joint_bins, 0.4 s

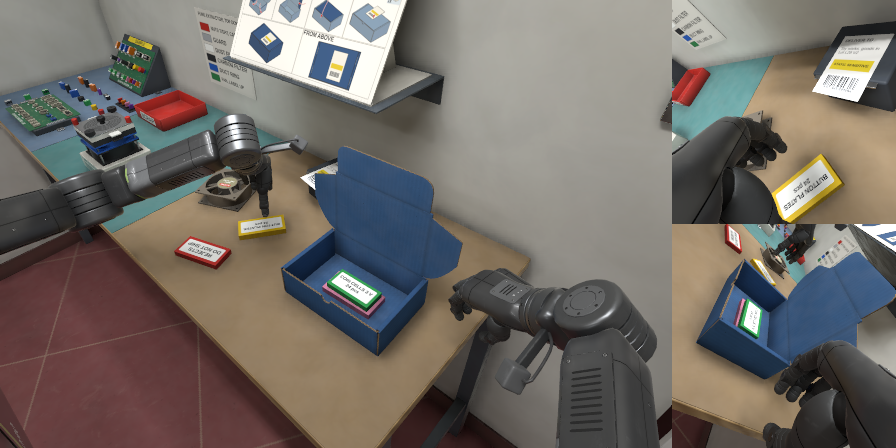R joints 85 56 -83 72 129 -59 -77, 581 -286 118, 22 16 -96, 22 95 21, 30, tips 15 25 124, 21 69 125, 4 70 125, -13 69 122, -28 72 109. L joints 69 25 -54 85 25 -108 81, 604 214 113, 0 0 -100, -69 -73 0, 78, tips 15 0 124, 21 -93 125, 4 -93 125, -13 -94 121, -28 -95 107. Torso joints 252. Base. Camera 167 -395 643, 56 52 -64, 66 -75 -3

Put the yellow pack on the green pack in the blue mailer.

128 128 128 128 128 128 128 80 128 128 128 128 128 128 128 128 128 128 128 128 128 128 128 128 133 131 124 127 125 132 208 128 128 128 128 128 128 128 128 128 128 128 128 128 128 128 128 128 128 128
